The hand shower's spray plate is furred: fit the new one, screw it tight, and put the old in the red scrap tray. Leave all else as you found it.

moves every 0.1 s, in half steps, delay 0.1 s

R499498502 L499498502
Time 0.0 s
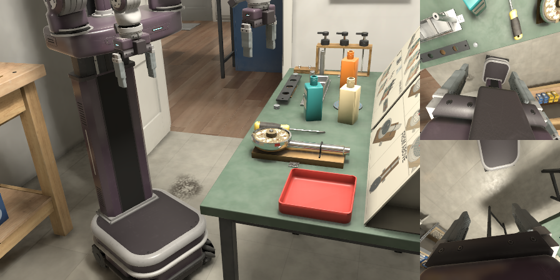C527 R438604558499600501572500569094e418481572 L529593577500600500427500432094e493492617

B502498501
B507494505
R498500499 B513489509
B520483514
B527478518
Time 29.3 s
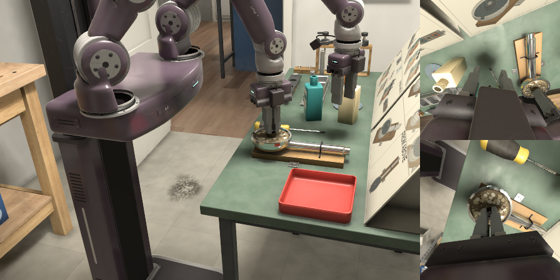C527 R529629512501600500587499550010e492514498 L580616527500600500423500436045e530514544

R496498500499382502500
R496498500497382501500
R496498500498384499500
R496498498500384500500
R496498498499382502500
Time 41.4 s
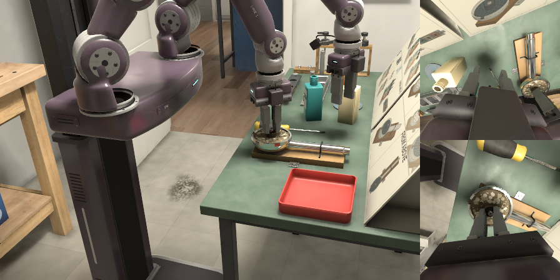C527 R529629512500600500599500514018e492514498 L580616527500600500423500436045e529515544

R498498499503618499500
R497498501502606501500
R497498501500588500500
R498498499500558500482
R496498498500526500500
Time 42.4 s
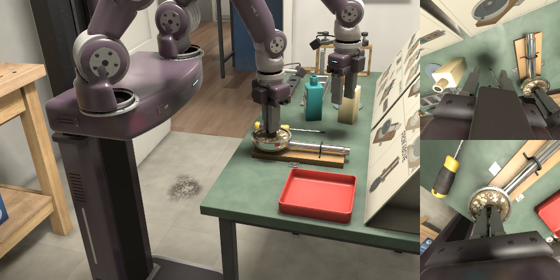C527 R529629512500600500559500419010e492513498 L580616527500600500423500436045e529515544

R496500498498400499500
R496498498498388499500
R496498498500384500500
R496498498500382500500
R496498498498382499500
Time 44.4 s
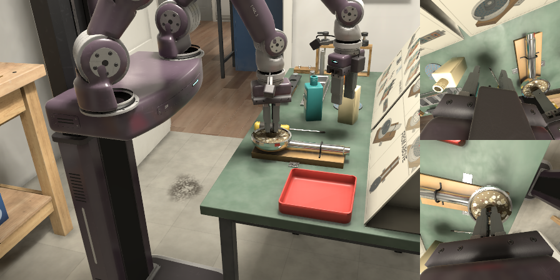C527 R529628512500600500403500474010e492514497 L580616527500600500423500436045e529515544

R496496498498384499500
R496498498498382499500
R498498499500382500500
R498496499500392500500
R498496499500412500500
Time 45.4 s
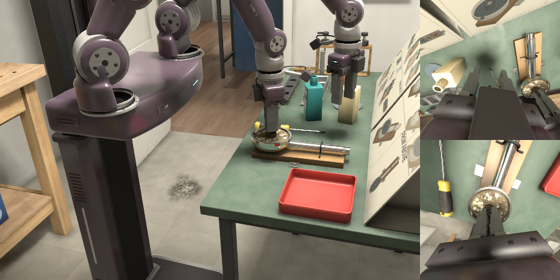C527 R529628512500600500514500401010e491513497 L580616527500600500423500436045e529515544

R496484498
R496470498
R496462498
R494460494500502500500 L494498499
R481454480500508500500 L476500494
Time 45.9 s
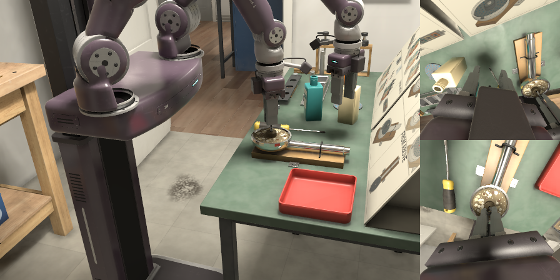C527 R528621512500600500514500401010e488508496 L580616527500600500423500436045e529515544

R466448463500516500500 L452502487
R450442442499526502500 L422504480
R438442427499534502500 L403506474
R432442421499538502500 L390506471500500500500
R431444418499540502500 L387508472
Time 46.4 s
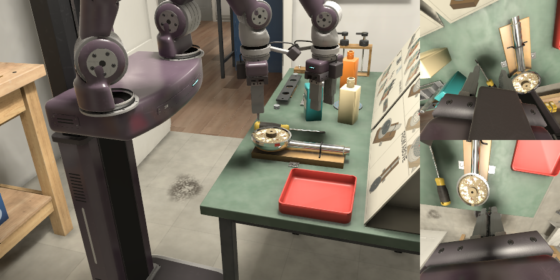C527 R516606496501600501489501401010e472495485 L560618521501600500423500436045e519508541

R431446418498540504500 L387510472
R433448419498540504500 L391510474
R433448422496538503500 L405506477
R434450425496538503500 L421506482
R443456434497534501500 L443504487
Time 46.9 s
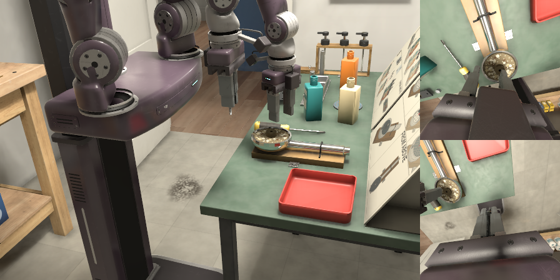C527 R501593477501600501457501410010e453487477 L535620514501600500423501436045e508503537

R454466447499526502500 L463502493
R467474461498518504500 L481500497
R478482474496514503500
R489490487 L500500500500500500500
Re508492498
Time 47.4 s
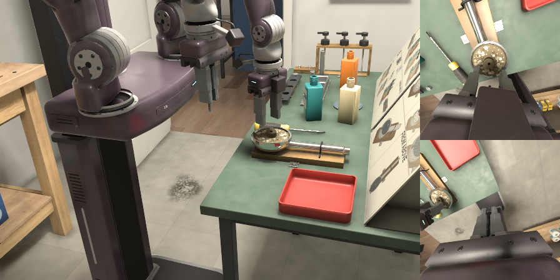C527 R491586465501600500440500420010e439484476 L528621513500600500423500436045e504502535

hold
hold
hold
L499498502
R499500502 L501498503
hold
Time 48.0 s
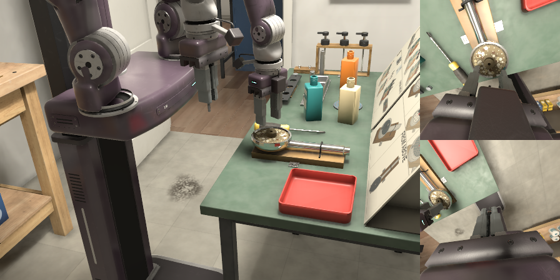C527 R491586465500600500440500420010e439484476 L529621513500600500423500436045e504502535

hold
R499498502
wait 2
L505514498
L510528494
L507534495
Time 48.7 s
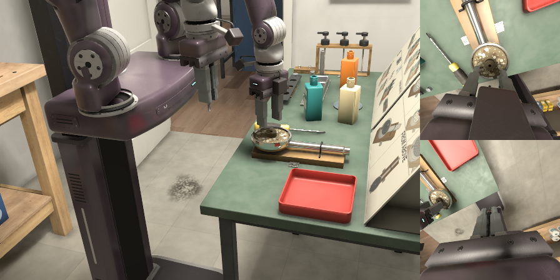C527 R491586465500600500440500420010e439484476 L529623512500600500423500436045e505503534

L504534497
L500530500
L499522502
hold
L497502501
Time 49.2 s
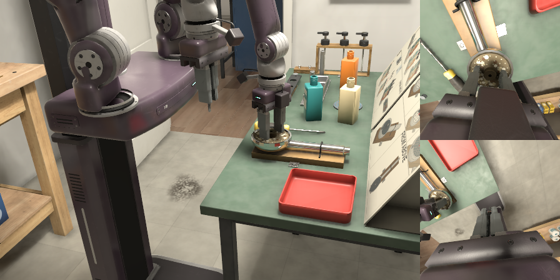C527 R491586465500600500440500420010e439484476 L531631512500600500423500436045e510510530

hold
L499498502500500500460
L499498502500500500460
L499498502500500500469
hold
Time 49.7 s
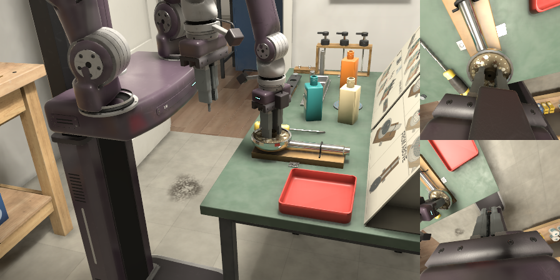C527 R491586465500600500440500420010e439484476 L530631512500600500423500436026e510510530

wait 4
L500484500
L499472497
L503468481
L511470460
L517480432
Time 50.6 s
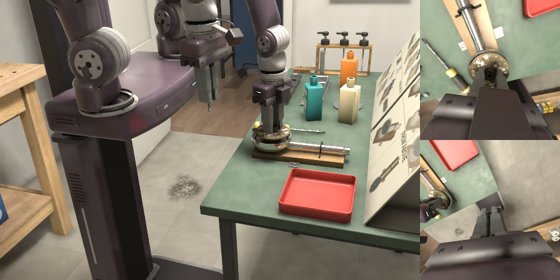C527 R491586465500600500440500420010e439484476 L532625507500600500423500436026e507507530

L523490412
L526498400
L527502398
L528504396
R499498502502500501500 L527506398
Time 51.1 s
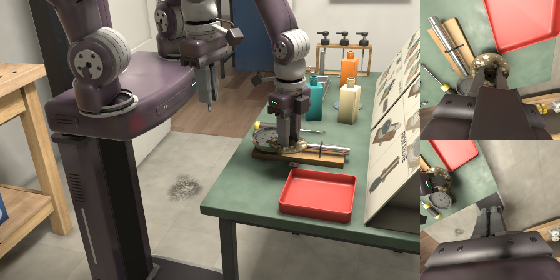C527 R491586465500600500440500420010e439484476 L539624481500600501423501436026e510516517

L526508400
L523510408
L520516422
L516518438
L510520462
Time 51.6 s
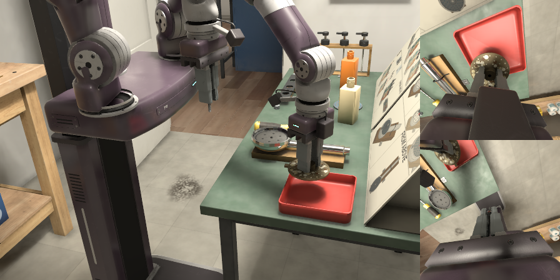C527 R491586465500600500440500420010e439484476 L545628458500600501423501436026e513532505

L504520480
L502512492
hold
hold
hold
L507512504
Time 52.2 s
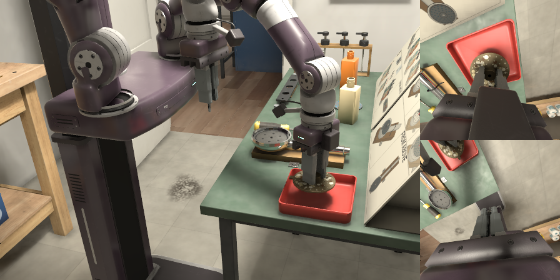C527 R491586465500600500440500420010e439484476 L546631455500600500423500436026e513536503

L514528503
L511536501
L504538502
L499532502
L499524502498500499519
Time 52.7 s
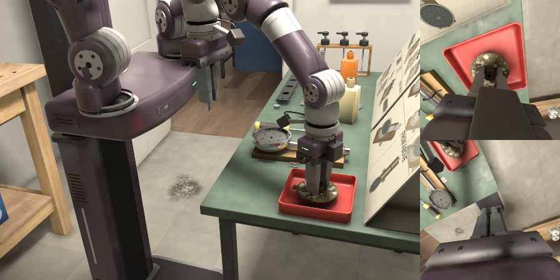C527 R491586465500600500440500420010e439484476 L548639456500600501423500436026e515544502

L499512502
hold
hold
hold
hold
L498474504
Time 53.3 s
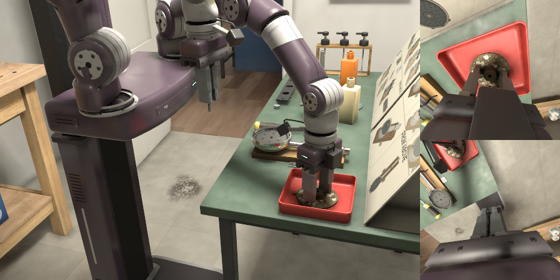C527 R491586465500600500440500420010e439484476 L548642456500600500423500436045e516545502

L496446503
L490418506
L484402516
R498498504498500499500 L488400539
L492406564502502501500
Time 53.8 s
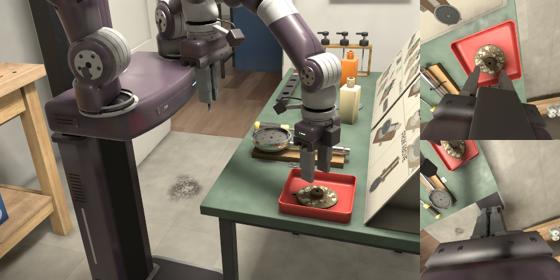C527 R491586465500600501440500420010e439484476 L547626457501600499423500436045e513532505

L498428590
L505450608
L509470617
L511482620502502501500
L514490620
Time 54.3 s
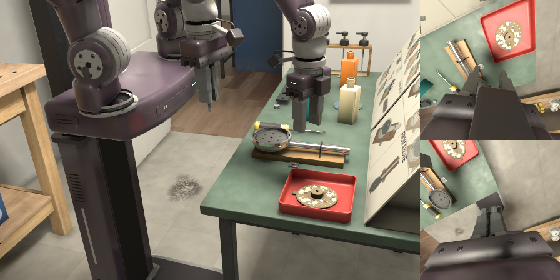C527 R491586465500600500440500420010e439484476 L547609484501600499422500437045e510507526

L518492620
L522490617
L526490617502502501500
L534492617
L540492614
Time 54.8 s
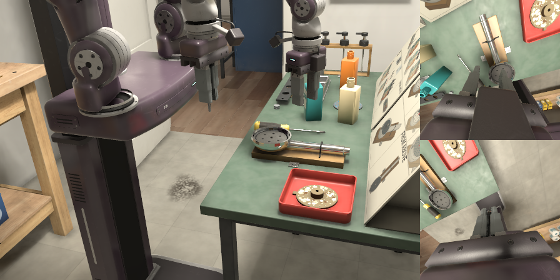C527 R491586465500600500440500420010e439484476 L553607516500600499421499439045e511501543

L548492611
L555492608503502499500
L561492605
L565492602
L569494598
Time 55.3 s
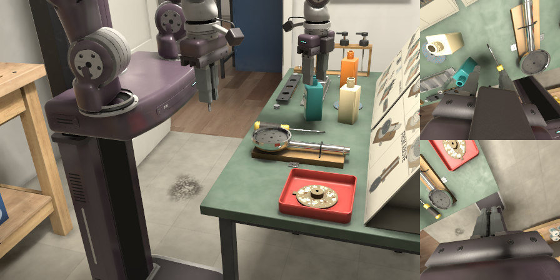C527 R491586465500600500440500420010e439484476 L567605545499600499421499439045e518502557

L573494595503502499500
L579494594
L579500592501502498500
L577514588
L574532582
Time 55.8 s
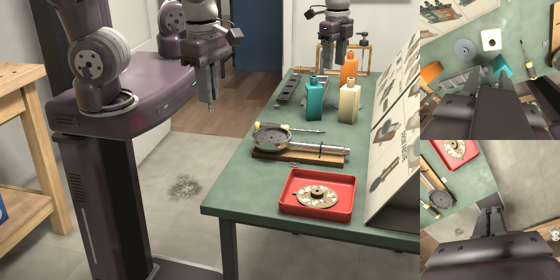C527 R491586465500600500440500420010e439484476 L585604567499600499420499440045e528509566

L564560563
L550582541
L534584521502502496500
L519574503
L508556498
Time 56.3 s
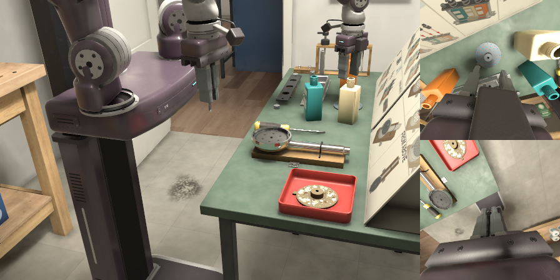C527 R492586466500600500440500420010e439484476 L600621582499600499419498441045e541529574

L504538497
L499518497
L498504499
hold
hold
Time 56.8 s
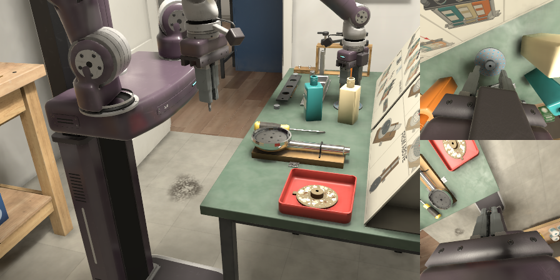C527 R491586466500600500440500420010e439484476 L601630582500600500419500441045e544535574

hold
hold
hold
L497496496
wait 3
L496518500
L495536502
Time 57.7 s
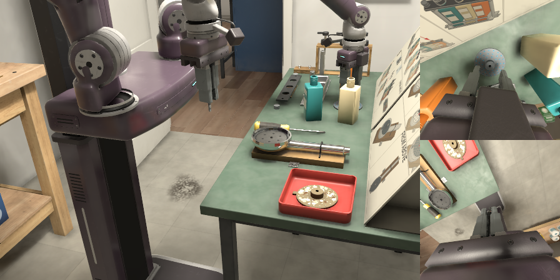C527 R491586466500600500440500420010e439484476 L601630581500600500419500441045e544535574

L496542503
L497540501
L496534500
L498524499
L498512499
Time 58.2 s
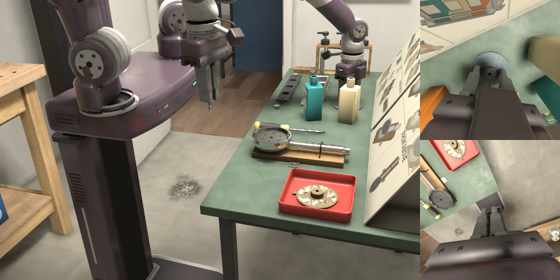C527 R492586466500600500440500420010e439484476 L601642582500600500419500441045e546543575

hold
hold
L496498498500500500460
L496498498500500500460
L498498499500500500460
L498496499500500500490
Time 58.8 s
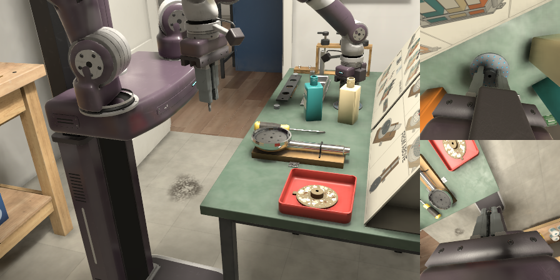C527 R491586466500600500440500420010e439484476 L601642582500600500419500441027e546544575

L497496501500500500490
L497498501500500500490
L498498499
hold
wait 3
L496472500
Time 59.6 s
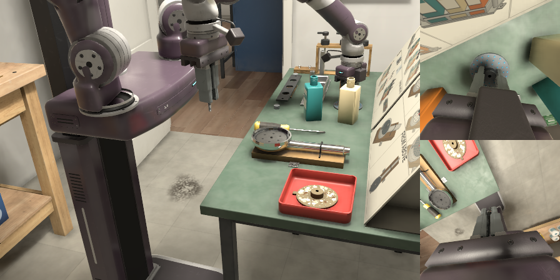C527 R491586466500600500440500420010e439484476 L601642582500600500419500441027e546544575

L496446500500498500500
L492416502500492500500
L485398503500484500500
L476386503502476501500
L467386498502470501500
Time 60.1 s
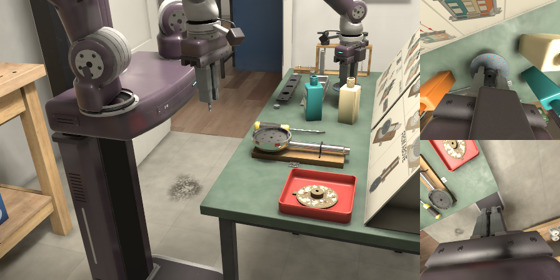C527 R491586466500600500440500420010e439484476 L598621582501600500426501432027e540526574

L448400478499466502500
L427422458499466502500
L413446443501466503500
L404466433501466503500
L403484428499466502500
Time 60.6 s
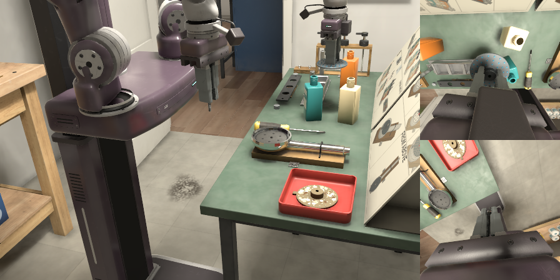C527 R491586466500600500440500420010e439484476 L582603573501600501448501414027e526508569

L405494424498464504500
L407498421498464504500
L410498418499464502500
L413498413499462502500
L417498411499462502500
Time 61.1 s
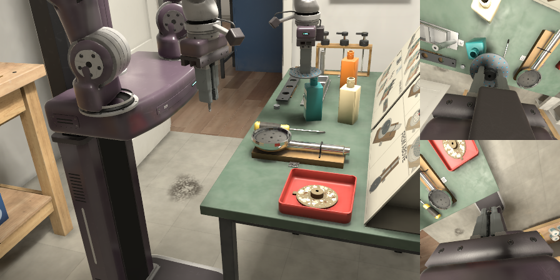C527 R491586465500600500440500420010e439484476 L558602551501600501480501402027e510497559

Re500502500 L422500409499462502500e465482465
L427502405497462501500
L428508403497462501500
L432518403497462501500
L442542415497466501500
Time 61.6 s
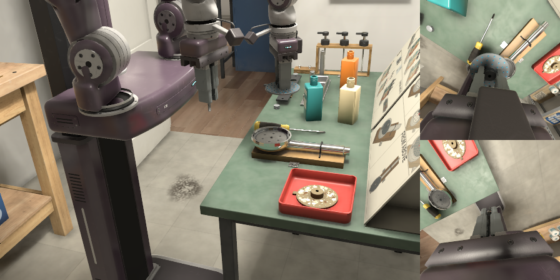C527 R491586465500600500440500420010e439484476 L537605523501600501519501402027e499494546

L455564429497472501500
L472572455497482501500
L488572477497490501500
L496556491
L499538497
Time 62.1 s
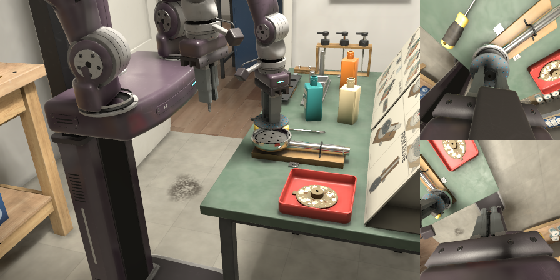C527 R491586465500600500440500420010e439484476 L530621512500600501533501406027e504502535

L500518500
hold
hold
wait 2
L499500502
hold
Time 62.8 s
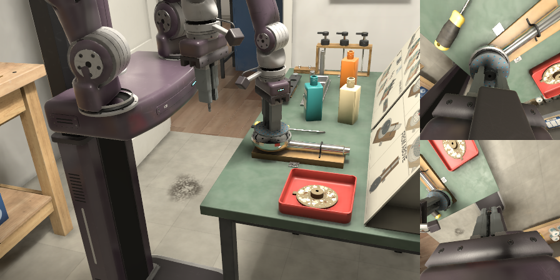C527 R491586465500600500440500420010e439484476 L530625511500600500533500406027e507506532

L501500503
hold
L499498502
L497498501
L497500501
L497506501
L497510501
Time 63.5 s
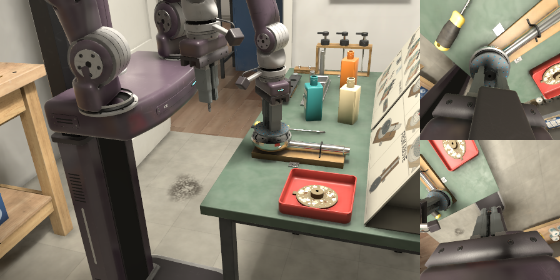C527 R491586465500600500440500420010e439484476 L531625512500600500533500406027e507506532

L497510501500498500500
L499508502
L499508502
L499508502
L497508501
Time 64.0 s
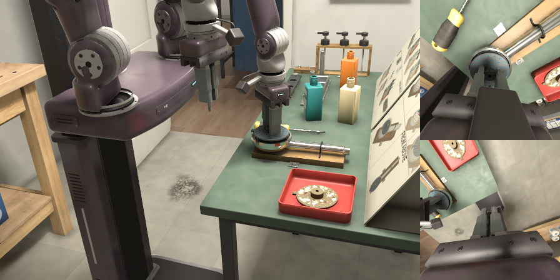C527 R491586465500600500440500420010e439484476 L530628512500600500534500406027e509508531

L497508501
L499508502
L499510502
L499510502
L499498502
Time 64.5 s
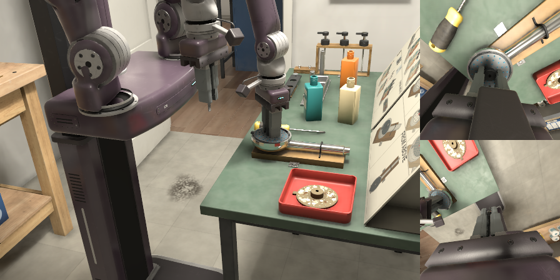C527 R491586465500600500440500420010e439484476 L530630512500600500534501406027e510509530

hold
hold
hold
hold
hold
L498498499500502500500
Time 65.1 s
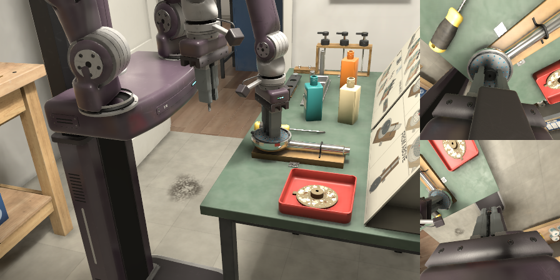C527 R491586465500600500440500420010e439484476 L530630512500600500534500406027e509509530

L498498499500504500500
L499498502500504500500
hold
L499500502
L499502502
L497506501
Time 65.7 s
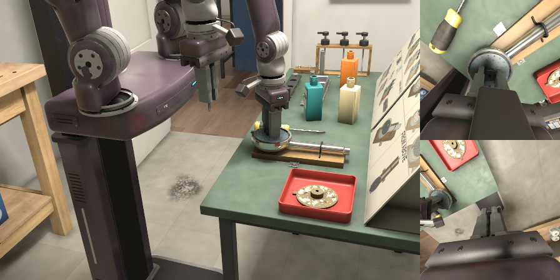C527 R491586465500600500440500420010e439484476 L530630512500600500532500405027e509509530

L497508501
L497510501
L497512501
L500496500500500500500
hold
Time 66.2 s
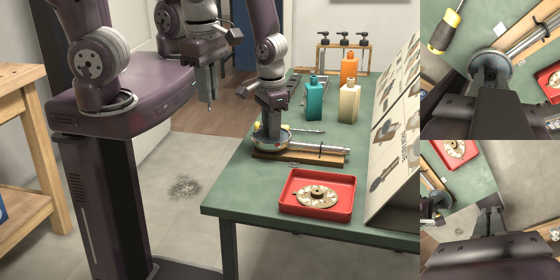C527 R491586465500600500440500420010e439484476 L530631512500600500532500405027e510510530

hold
hold
hold
hold
L500502500
L500504500
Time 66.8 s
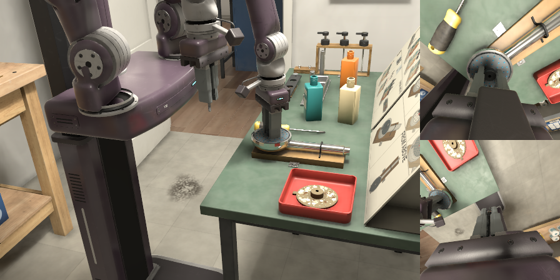C527 R491586465500600500440500420010e439484476 L530631512500600500532500405027e510510530

hold
L497500501
hold
hold
L497500501500500500518
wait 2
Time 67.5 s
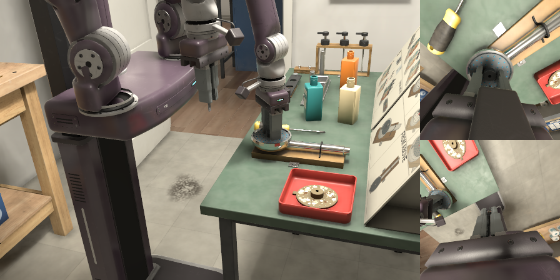C527 R491586465500600500440500420010e439484476 L530631512500600500531500405045e510510530

hold
R506504510500496500500 L499486502
R517512523500490500500 L500466504
R531522540500482500500 L498446520
R544534556500474500500 L498428545
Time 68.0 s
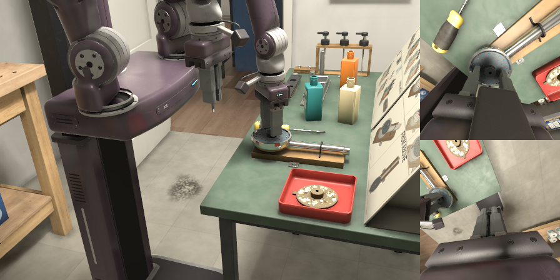C527 R494588468500600499444499417010e441484475 L530627512500600500532500405045e508508531

R554540568501470498500 L495422566
R559544576502468496500 L495422579
R560546577504466497500 L494424586
R562546578503464499500 L493426587
R560546577503464499500e546518521 L494426586502500501500e441456561
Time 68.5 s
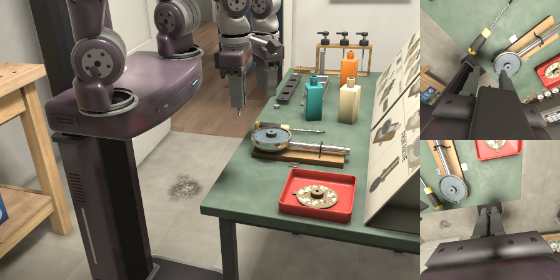C527 R511601489499600499475499403010e466491482 L529604534501600499531499405045e492490553

R561546575502464496500 L495428584e444458551
R560548574501466498500 L493434578
R557550570503468499500 L495446568
R548550558504474497500 L497458551
R538548544502482496500 L497468535
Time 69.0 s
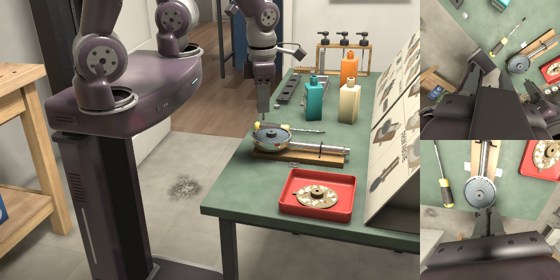C527 R526614508499600499504499400010e483504493 L528588553501600499531499405045e477483563

R523542529 L497482519
R509534512 L498492508
R501520503
R498508499
hold
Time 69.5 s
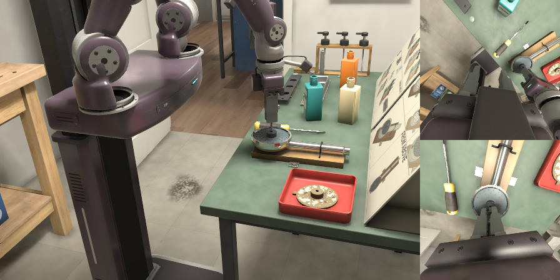C527 R529622513500600500508500400010e488510496 L527586556500600500532500405045e475483563

hold
hold
hold
hold
R499498497 L497498496
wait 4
R496500500
R496502500
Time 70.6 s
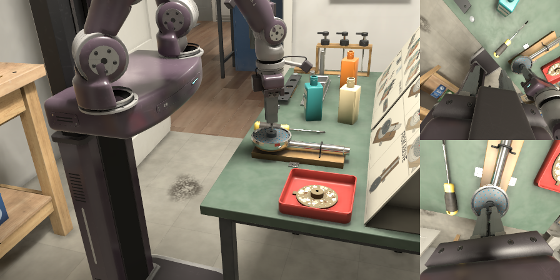C527 R529622512500600500507500400010e488510496 L527586556500600500532500405045e476483563

R496502498
R498504499
R498506499
R498508499
R498508499
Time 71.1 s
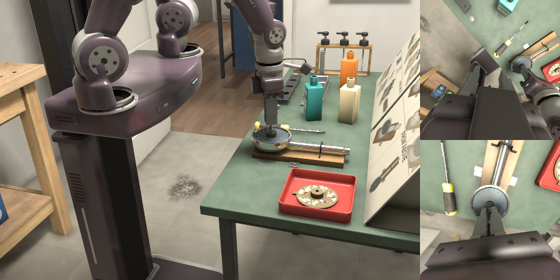C527 R529623512500600500507500400010e489510497 L527586556500600500532500405045e476483563

R498508499
R498508499
R498508499
R498508499
R498508499
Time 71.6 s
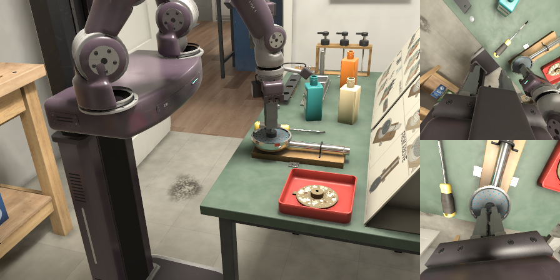C527 R529626512500600500507500400010e490512497 L527586556500600500532500405045e476483563

R498508499
R498508499
R498510499
hold
R498498499
